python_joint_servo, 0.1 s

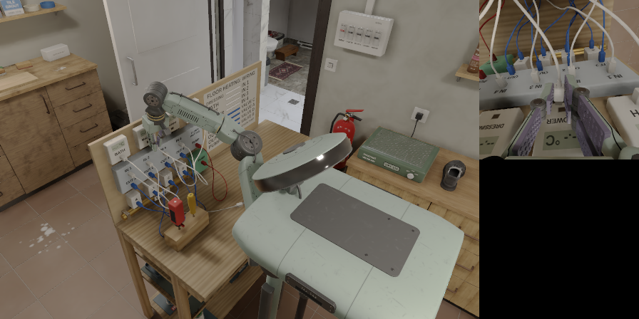R joints 46 122 -70 70 106 -106 41, 794 -41 1151, 25 -4 -97, 16 99 0, 15. Torso joints 593. Base. Camera -141 588 1919, 50 -61 -62, -77 -63 1
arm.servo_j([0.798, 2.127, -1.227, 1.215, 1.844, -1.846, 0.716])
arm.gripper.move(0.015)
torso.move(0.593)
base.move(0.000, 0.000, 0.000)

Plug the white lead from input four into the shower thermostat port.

arm.servo_j([0.796, 2.126, -1.228, 1.212, 1.843, -1.847, 0.711])
arm.gripper.move(0.000)
